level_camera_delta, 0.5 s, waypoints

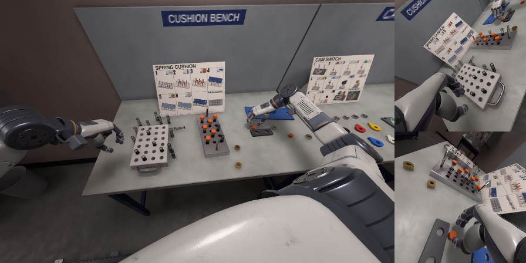R 329 542 523, 0 100 0, -100 0 10, 29, tips 15 25 124, 23 69 125, 7 70 125, -10 40 66, -21 39 60. L -300 394 273, 0 100 0, -37 0 -93, 25, tips 15 -27 124, 24 -67 125, 6 -67 126, -10 -40 66, -21 -39 59. Base. Camera 586, 0 76 65, 100 0 0

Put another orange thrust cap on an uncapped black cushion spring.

R505507502500500500499t500500500i500499500m500500500r500500500l500500499 L500500500500500500501t500500500i500500500m500500500r500500500l500500499 B500500500
